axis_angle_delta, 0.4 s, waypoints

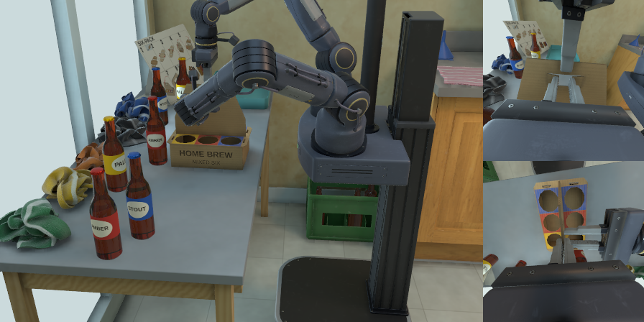R 465 8 250, 1 0 -100, 2 100 0, 3. L 468 23 213, -3 -98 -18, -100 3 0, 21. Base. Camera 177 1523 719, 11 -90 -43, -99 -12 -1

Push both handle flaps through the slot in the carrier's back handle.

right position: 0.1 0.0 0.0; rotation: 0.77 0.30 0.56 0.2; gripper: 0.0
left position: -0.1 -2.4 -0.4; rotation: 0.25 -0.15 0.96 0.3; gripper: 5.6
base: 0.0 0.0 0.0
